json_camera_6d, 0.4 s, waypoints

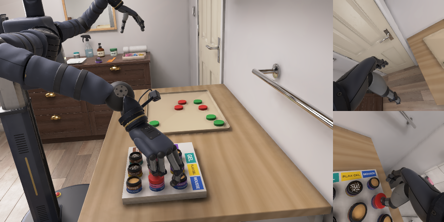R -3 157 658, 12 94 33, 74 14 -66, 50, tips 15 15 124, 23 79 125, 6 79 125, -10 41 66, -21 39 59. L -189 -450 1492, 6 92 38, -95 17 -28, 96, tips 15 12 123, 21 -106 124, 4 -106 125, -13 -107 122, -28 -104 102. Base. Camera 467, -6 -92 -38
{"right": {"position": [-0.003, 0.157, 0.658], "rotation": [0.664, -0.325, 0.673, 0.738, 0.139, -0.661], "gripper": 0.050, "thumb": [0.015, 0.015, 0.124], "index": [0.023, 0.079, 0.125], "middle": [0.006, 0.079, 0.125], "ring": [-0.010, 0.041, 0.066], "little": [-0.021, 0.039, 0.059]}, "left": {"position": [-0.189, -0.450, 1.492], "rotation": [0.321, 0.346, -0.882, -0.945, 0.175, -0.275], "gripper": 0.096, "thumb": [0.015, 0.012, 0.123], "index": [0.021, -0.106, 0.124], "middle": [0.004, -0.106, 0.125], "ring": [-0.013, -0.107, 0.122], "little": [-0.028, -0.104, 0.102]}, "base": [0.000, 0.000, 0.000]}

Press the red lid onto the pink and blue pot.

{"right": {"position": [-0.002, 0.176, 0.666], "rotation": [0.664, -0.322, 0.675, 0.738, 0.140, -0.660], "gripper": 0.050, "thumb": [0.015, 0.014, 0.125], "index": [0.023, 0.079, 0.125], "middle": [0.006, 0.079, 0.125], "ring": [-0.010, 0.040, 0.066], "little": [-0.021, 0.039, 0.059]}, "left": {"position": [-0.192, -0.449, 1.496], "rotation": [0.321, 0.347, -0.881, -0.945, 0.175, -0.275], "gripper": 0.096, "thumb": [0.015, 0.012, 0.123], "index": [0.021, -0.106, 0.124], "middle": [0.004, -0.106, 0.125], "ring": [-0.013, -0.107, 0.122], "little": [-0.028, -0.104, 0.102]}, "base": [0.000, 0.000, 0.001]}
